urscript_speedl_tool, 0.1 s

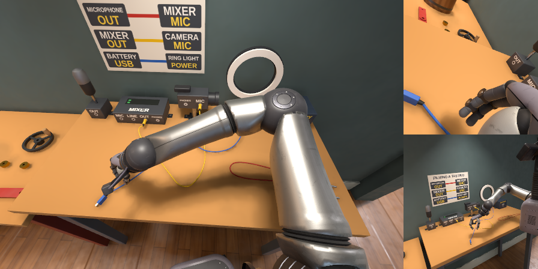R -239 469 234, -19 97 -18, -73 -2 69, 22, tips 12 22 105, 20 56 105, 5 56 105, -9 34 56. Base. Head -13 49. Camera 545, 0 76 65, 100 0 0

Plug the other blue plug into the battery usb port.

speedl(in_tool([0.084, 0.051, 0.030, 0.04, -0.07, -0.54]), a=5)
rq_move(187)
set_thumb([0.000, 0.000, 0.000])
set_index([0.000, 0.000, 0.000])
set_middle([0.000, 0.000, 0.000])
set_ring([0.000, 0.000, 0.000])
set_base([0.000, 0.000, 0.00])
set_head([0.00, 0.00])
